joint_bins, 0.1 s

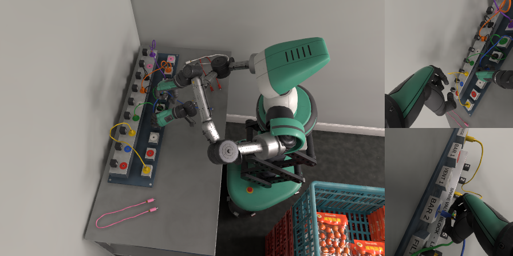R joints 77 17 -77 90 3 -66 0, 669 16 69, 75 -49 -45, 54 84 -1, 1, tips 18 36 106, 18 58 108, 6 45 62, -10 43 56, -22 42 51. L joints 120 29 -69 90 67 -100 24, 568 104 340, 15 35 -92, -92 38 -1, 11, tips 17 -28 106, 18 -65 108, 6 -44 74, -10 -40 66, -22 -39 60. Torso joints 191. Base. Camera 368 874 1412, 6 -51 -86, -100 -8 -2

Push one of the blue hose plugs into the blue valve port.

127 128 128 127 127 128 128 0 128 128 128 128 128 128 128 128 128 128 128 128 128 128 128 128 128 128 128 128 128 128 31 128 128 128 128 128 128 128 128 128 128 128 128 128 128 128 128 128 128 128
